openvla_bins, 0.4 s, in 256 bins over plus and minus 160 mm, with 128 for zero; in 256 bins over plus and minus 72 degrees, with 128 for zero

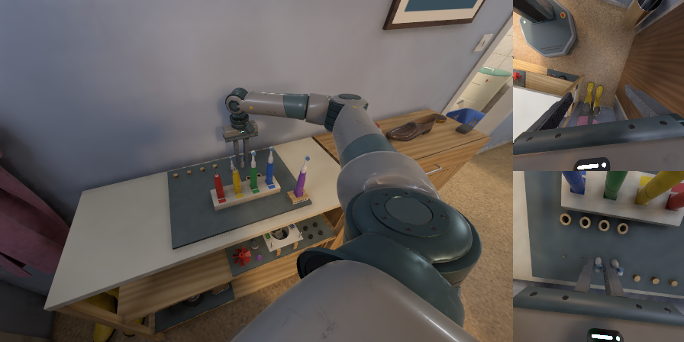R -63 -51 836, 0 72 70, -94 24 -25, 24. L -634 325 154, 0 72 70, -72 48 -50, 128. Base. Head -44 44. Camera 598, 0 -72 -70

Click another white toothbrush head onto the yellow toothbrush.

128 137 137 128 128 128 48 128 128 128 128 128 128 255 128 128 128 128 128
